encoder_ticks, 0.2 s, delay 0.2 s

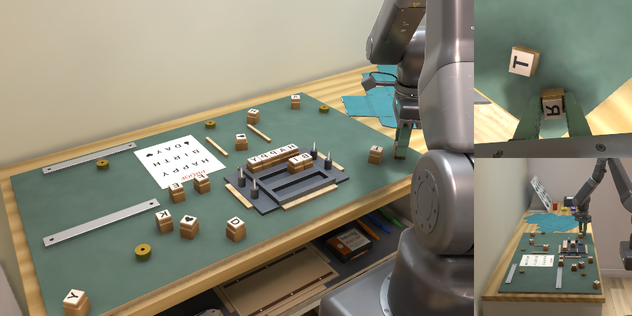R joints 33 42 99 0 39 -81, 394 -292 38, 0 1 -100, 75 -66 -1, 26. Torso joints 482. Base. Camera -143 423 528, 74 -42 -52, -51 -86 -3
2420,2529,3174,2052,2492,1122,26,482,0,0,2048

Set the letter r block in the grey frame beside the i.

2394,2450,3174,2052,2571,1111,0,482,0,0,2048
